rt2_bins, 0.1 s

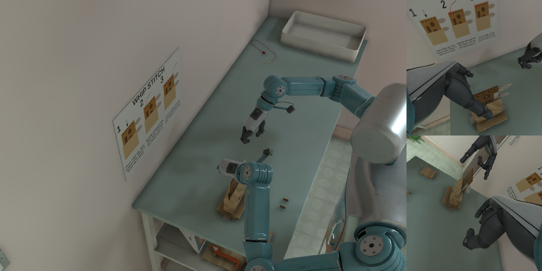R 470 -273 164, 1 -1 -100, 57 82 0, 20, tips 17 22 107, 17 71 108, 6 44 74. L 494 -72 199, -6 -46 -89, -99 13 0, 68, tips 15 10 124, 16 -102 125, 6 -43 78. Base. Camera 333 828 1339, 20 -66 -72, -96 -28 0

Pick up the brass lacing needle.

0 128 128 128 128 128 128 202 128 128 128 128 128 128 128 128 128 128 128 128 128 128 128 68 128 128 128 128 128 128 128 128 128 128 128 128
